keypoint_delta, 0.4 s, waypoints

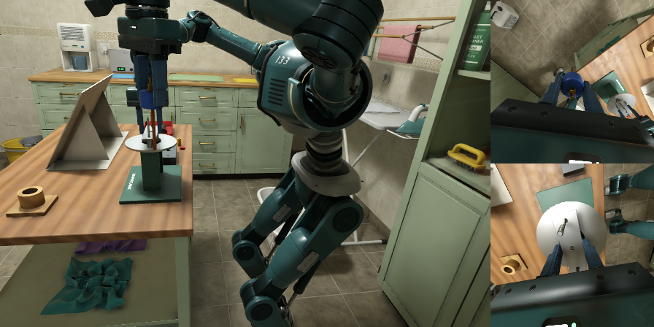R -265 286 870, 1 100 0, 98 -1 18, 40. L -154 112 523, -1 100 -1, -73 0 68, 39. Base. Camera 469, 2 40 92, 100 -6 0

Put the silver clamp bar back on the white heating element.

R500502499486500499514500505 L500500499528501476471501528 B500500500
